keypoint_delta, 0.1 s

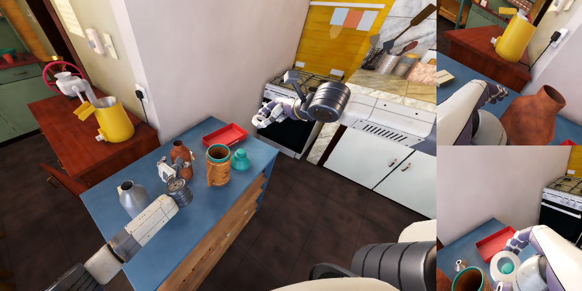R 148 338 493, -62 77 15, 23 0 97, 44, tips 16 16 124, 24 75 125, 7 76 125, -10 43 56, -22 42 51. L -184 563 505, 21 43 88, 97 0 -24, 96, tips 15 12 123, 21 -106 124, 4 -106 126, -12 -107 122, -28 -104 102. Base. Head -21 43. Camera 1470, 0 68 73, 100 0 0

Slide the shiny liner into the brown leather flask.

R500500500503500514496499484t502527494i498486497m500487496r500500500l501499501 L491475469503502496504501499t500501500i500500500m500500500r500500500l500500500 B500500500 E500500
